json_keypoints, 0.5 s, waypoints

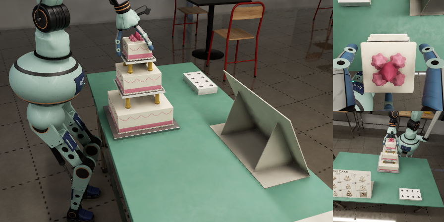R 364 -144 348, 29 11 -95, -16 -97 -17, 142, tips 0 -82 146, 71 40 146, -68 40 147. Base. Camera 500 -1435 779, -1 87 -50, 100 2 1
{"arm": {"points": [328.7, -157.8, 462.0, 376.9, -65.4, 361.5, 350.7, -223.1, 334.6], "thumb": [0.0, -82.1, 146.0], "index": [70.5, 40.4, 146.4], "middle": [-68.2, 39.7, 147.3]}, "base": [0.0, 0.0, 0.000]}

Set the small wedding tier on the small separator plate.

{"arm": {"points": [328.8, -157.8, 480.6, 377.0, -65.4, 380.1, 350.8, -223.1, 353.3], "thumb": [0.0, -79.9, 147.0], "index": [69.9, 40.0, 147.1], "middle": [-68.6, 40.3, 147.1]}}
